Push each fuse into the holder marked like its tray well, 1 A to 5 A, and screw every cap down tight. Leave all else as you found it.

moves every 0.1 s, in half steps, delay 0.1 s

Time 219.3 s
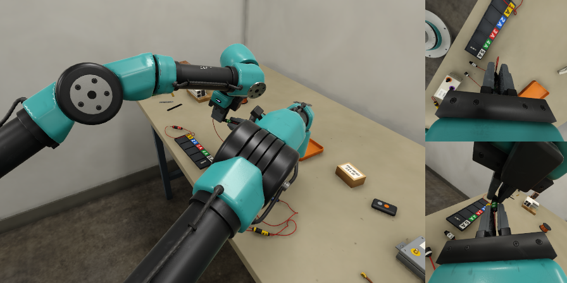C536 R509617434416501555547452574009 L499614438471594519554500584011

R491500491410498560500
R491498491411498559500
R491496491411500559500
R491492491410500560500
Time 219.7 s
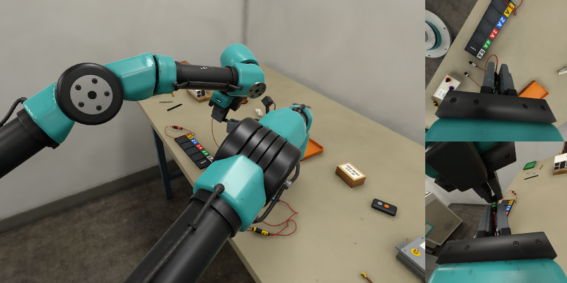C536 R507617432416501554552529581009 L499614438471594519554500584011

R492490493411498559500
R493490495411498559500
R496488497413498558500
R496488497415498557500
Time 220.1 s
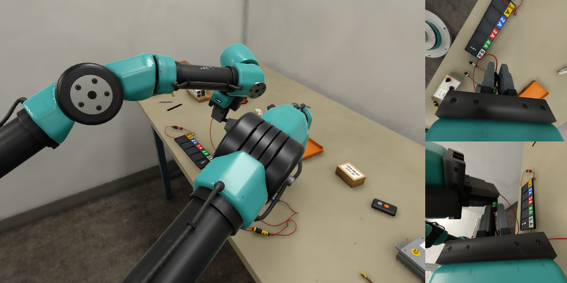C536 R506615430416500554519594530009 L499614438471594519554500584011

R497490499430500546500
R498492501451500532500
R498496501473498517500
R498498501490500508500
